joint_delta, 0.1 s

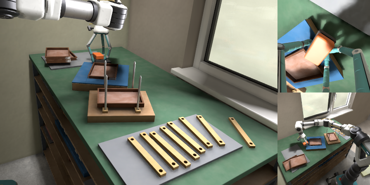R joints 73 61 -67 65 -101 101 -111, 541 -487 857, -19 0 -98, 37 -93 -7, 36, tips 0 -42 199, 4 15 194, -6 14 194. Torso joints 324. Base. Camera -722 -491 1290, 88 -16 -44, -14 -99 8

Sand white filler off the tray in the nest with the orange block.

R503492501512500506517485t500538491i496485496m507471491
